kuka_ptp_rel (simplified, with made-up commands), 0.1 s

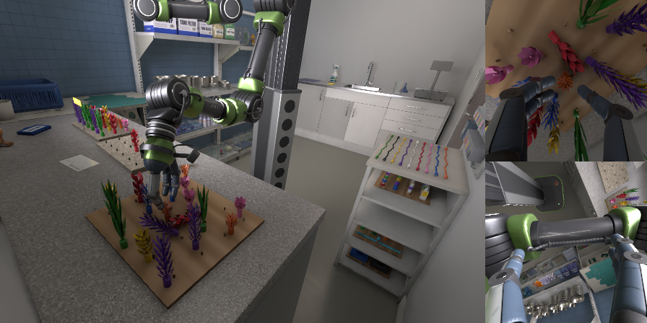R joints 0 79 129 0 111 0, 258 -221 1550, 0 0 -100, 100 0 0, 126, tips 0 -75 146, 12 74 147, -12 74 147. L joints 33 17 92 -17 -73 -154, 524 544 994, 0 0 -100, 51 86 0, 33, tips 0 26 146, 12 -24 147, -12 -24 146. Torso joints 745. Base. Camera 558 1020 1324, -40 -80 -45, -91 41 6

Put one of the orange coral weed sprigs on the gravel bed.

L: PTP_REL {A1 -0.02, A2 -0.10, A3 -0.53, A4 -0.08, A5 0.60, A6 0.22}
L: GRIP(25.3)
L: SET_thumb({thumb_x 0.0, thumb_y -2.5, thumb_z 0.0})
L: SET_index({index_x 0.0, index_y 2.7, index_z 0.0})
L: SET_middle({middle_x 0.0, middle_y 2.5, middle_z 0.0})
